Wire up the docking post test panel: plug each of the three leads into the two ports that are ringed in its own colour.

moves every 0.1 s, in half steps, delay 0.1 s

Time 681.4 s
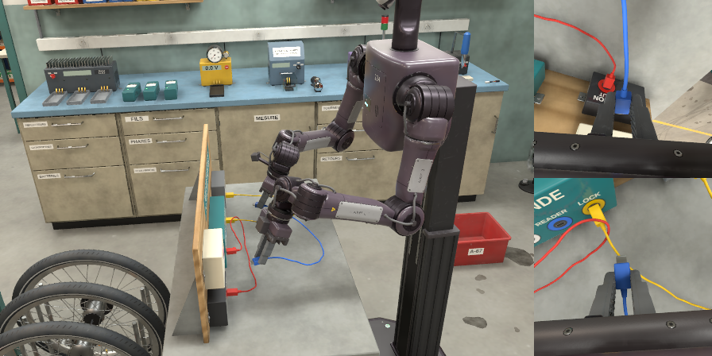C527 R487715610459591512526499597017e562678673 L488705525461591485535499406017e588680538

R449546447498464500500 L464476502500528500500e449490537
R449548453498464500500 L466478500500528500500e450488525
R456538467498472500500 L472484500500524500500e460488513
R466524482498480500500 L480490502500516500500e472492500
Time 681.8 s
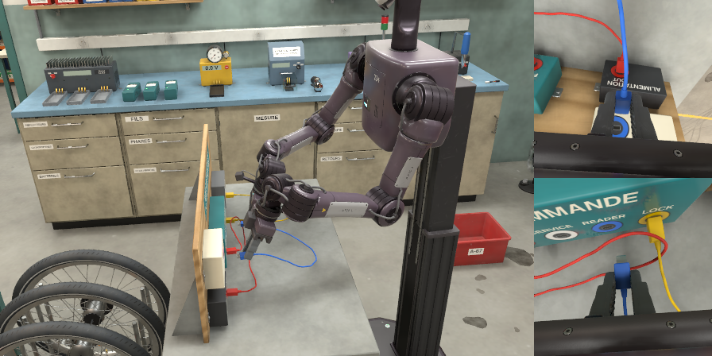C527 R475725599458591500499499600017e544670673 L480700525459591495513500401017e577678548

R482510492498488500500 L490494500500508502500e486496490
R492500498 L496496500
hold
hold
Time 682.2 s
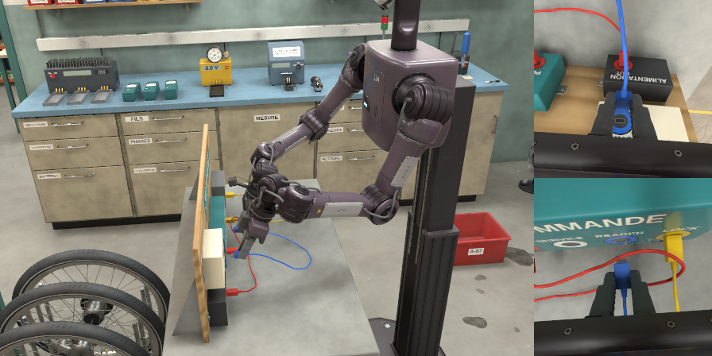C527 R471727597458591496492500600017e539667672 L477700525458591497508500400017e573677548

R502500502
hold
hold
R502498502
L502496502
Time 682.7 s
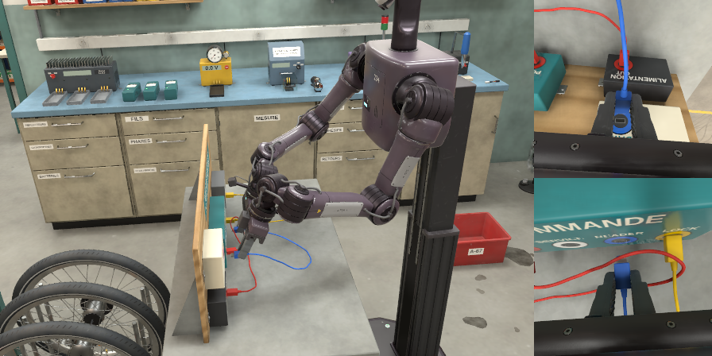C527 R471727597458591496492500600017e539667672 L477700525458591497508500400017e573677548

hold
L504496502
L504496502
hold
hold
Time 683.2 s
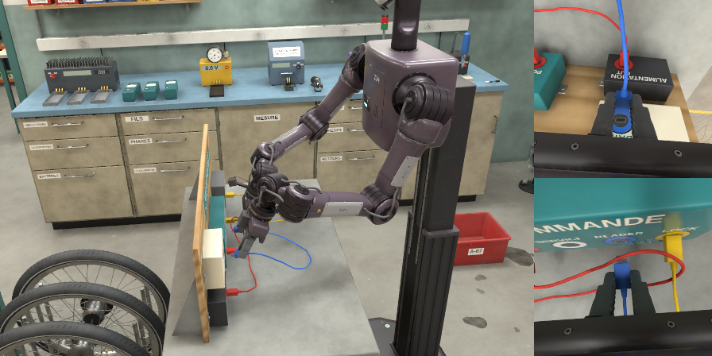C527 R471727597458591496492500600017e539667672 L477700525458591497508500400017e573677549

R498498500 L498498502
R492498500 L492498500
R486498500 L488498498498500500500
R482498500 L486498498
R482498500 L484498500
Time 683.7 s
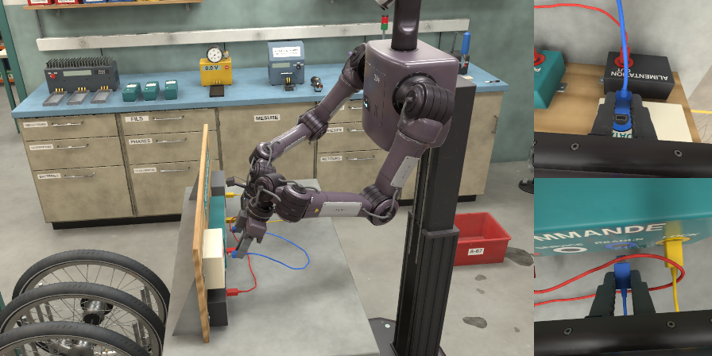C527 R469727597458591496492500600017e538666672 L475700525458591496508500400017e572676546

R482496500 L482498500
R482498500 L484498502500502500500
R480498500 L486498500
R478498500500502502500 L482498500
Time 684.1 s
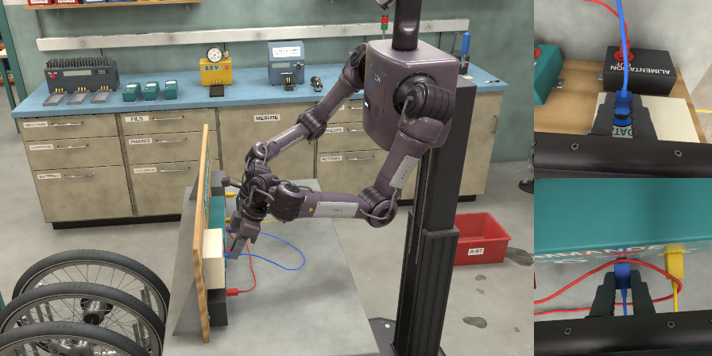C527 R466727597459591497492500600017e536665669 L472700524459591496508499400017e570675542

R476498500 L480498500
R476498500 L482498500
R474498498 L480498500
R474500498 L482498500
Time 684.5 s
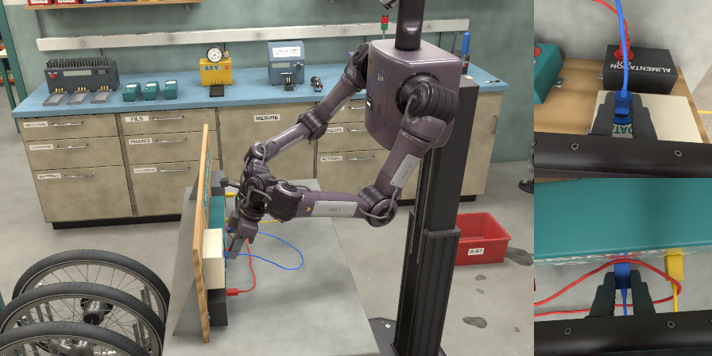C527 R466727597460592498492499600017e535665668 L471700524460591496507499400017e568674540

R472500500 L482498500
L480498500
L478498500
R472498498 L476498500
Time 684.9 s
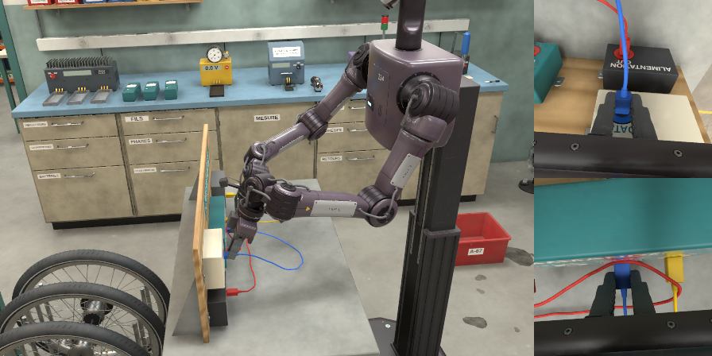C527 R465727597460591498492499600017e535665667 L470700524460591496507499400017e568674540

hold
hold
hold
R468500498 L472498500
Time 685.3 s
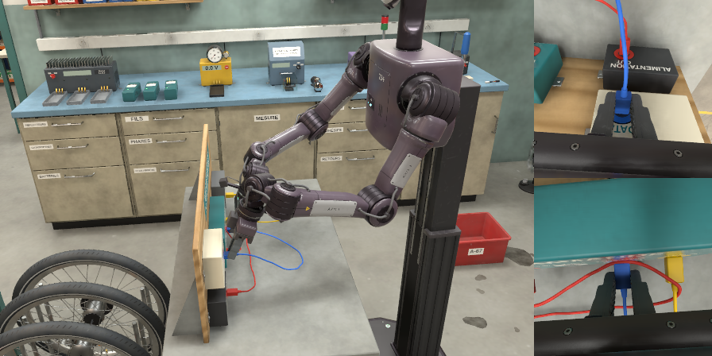C527 R465727597460592498492499600017e535664667 L470700524460592496507499400017e567673540

R466500498
R464500497 L470498500
hold
L468498500
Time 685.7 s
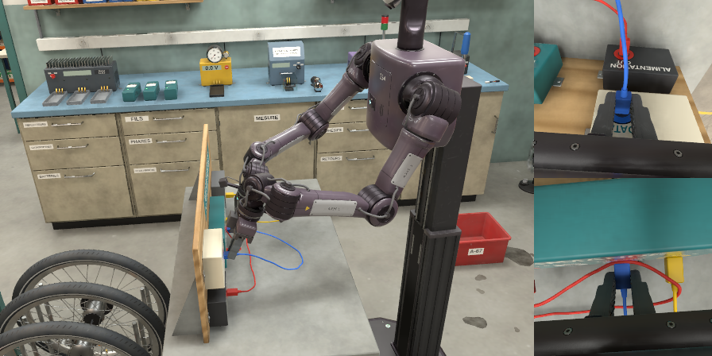C527 R465727597460592498492499600017e534664666 L470700524461592496507499400017e567673539

R462500497
L466498500
hold
hold
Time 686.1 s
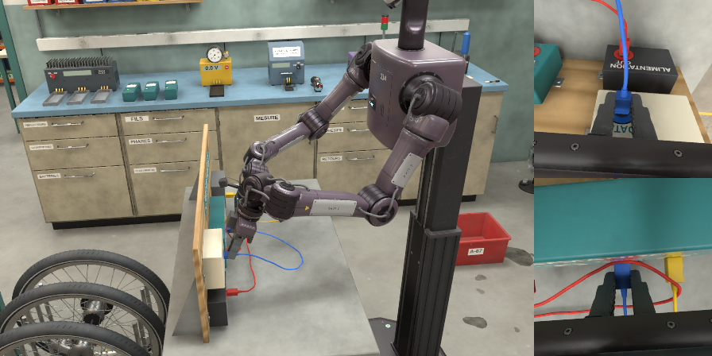C527 R465727597460592498492499600017e534664666 L470700524461592496507499400017e566673539

R476500498 L482498500
R490500500 L498498500
R498498502 L506498502
R504498502 L512498504
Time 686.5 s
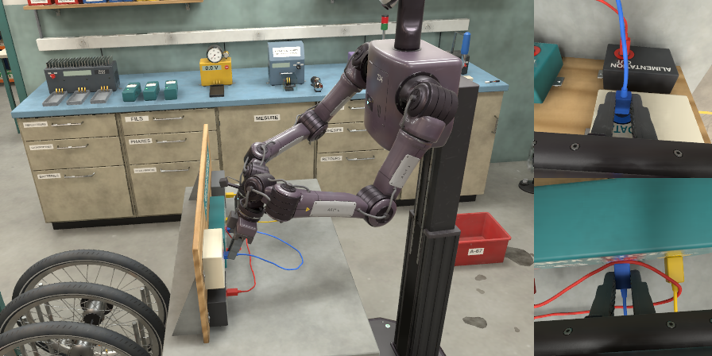C527 R465727597459591498493499600017e535665667 L470700524460591497507499400017e568674541

hold
R502498502
hold
hold
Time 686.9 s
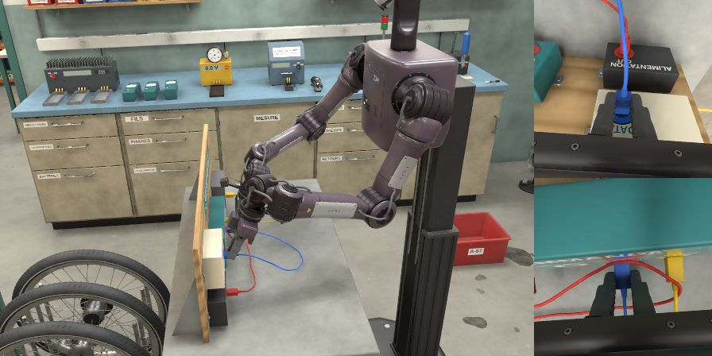C527 R465727597458591497493499600017e536666669 L470700524458591496508499400017e570675542

R506496502 L506496502500500500500 B500500500
R506496502
hold
hold
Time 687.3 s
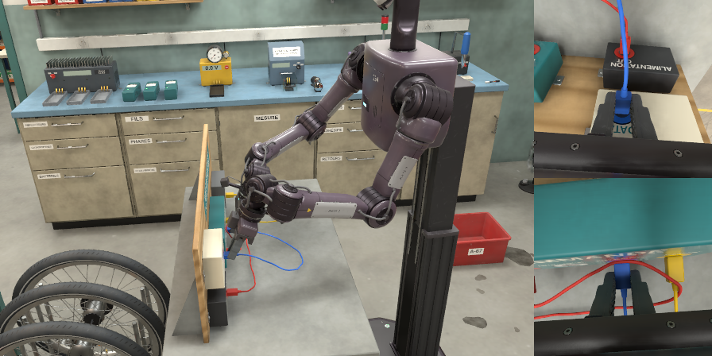C527 R465727597458591497493500600017e536666670 L470700524458591496508500400017e570675542

R504498502 L504496502
hold
hold
hold
R504498502500500500512 L504496502500500500512
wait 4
